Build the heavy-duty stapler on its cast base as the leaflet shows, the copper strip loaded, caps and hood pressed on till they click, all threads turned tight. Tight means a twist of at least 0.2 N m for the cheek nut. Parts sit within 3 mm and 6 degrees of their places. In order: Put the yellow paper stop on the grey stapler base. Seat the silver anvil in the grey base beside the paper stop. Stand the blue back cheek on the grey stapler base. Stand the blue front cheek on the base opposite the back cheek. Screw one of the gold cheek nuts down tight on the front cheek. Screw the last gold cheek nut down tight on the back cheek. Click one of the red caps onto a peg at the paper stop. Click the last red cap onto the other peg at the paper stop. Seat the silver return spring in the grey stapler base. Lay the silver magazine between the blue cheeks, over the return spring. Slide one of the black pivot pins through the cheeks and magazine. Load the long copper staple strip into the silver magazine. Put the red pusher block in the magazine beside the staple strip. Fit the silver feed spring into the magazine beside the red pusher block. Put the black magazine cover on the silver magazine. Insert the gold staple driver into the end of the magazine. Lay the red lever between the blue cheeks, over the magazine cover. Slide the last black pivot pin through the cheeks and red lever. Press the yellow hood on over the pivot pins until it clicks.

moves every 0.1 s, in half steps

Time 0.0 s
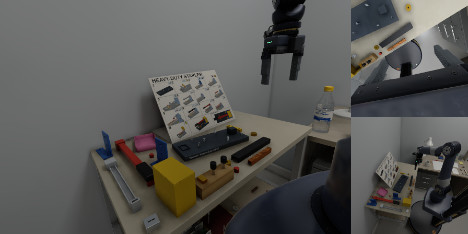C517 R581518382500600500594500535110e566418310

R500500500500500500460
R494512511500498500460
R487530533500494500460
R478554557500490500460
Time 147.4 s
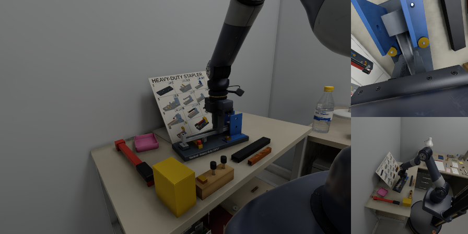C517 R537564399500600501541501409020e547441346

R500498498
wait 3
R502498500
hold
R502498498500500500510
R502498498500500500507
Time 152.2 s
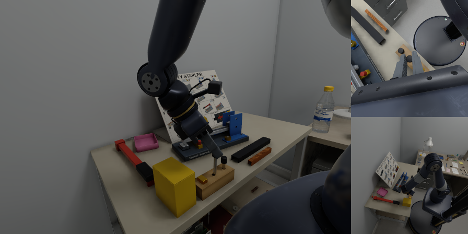C517 R522553340554584502507498400014e521428314

R548470462471526534500
R555496453464530541500
R557508452461532545500
R557508454463534547500
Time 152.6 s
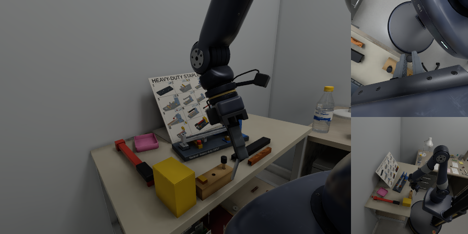C517 R535550329519592467489468406014e540421314

R555508467471536548500
R555510484481540550500
R553514510496544546500
R550518535509550540500
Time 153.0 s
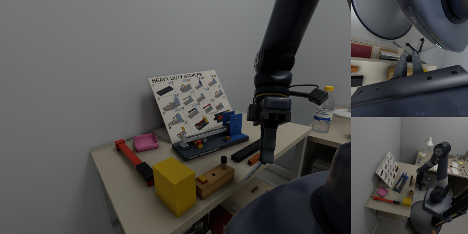C517 R546553328473587459475453416014e559422322

R542522559524552534500
R536522574535552525500
R530522585540550518500
R527520593543550512500
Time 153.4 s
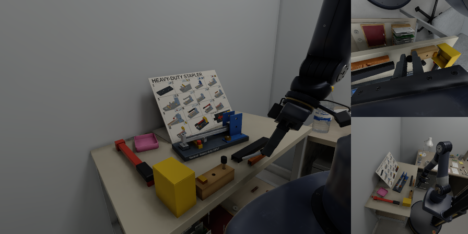C517 R554558345447585497450467420014e576426326

R526518590543548508500
R524516584542546506500
R523516582542544504500
R522514584542544504500
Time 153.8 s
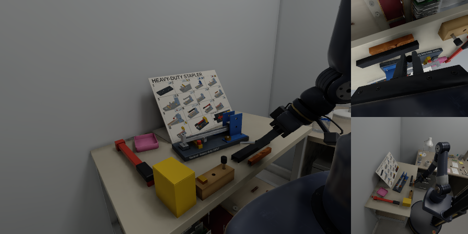C517 R559561364450576542426487434014e584432331

R522512586542544506500
R523512592542544506500
R516510585536538503500
R501504567522522501500
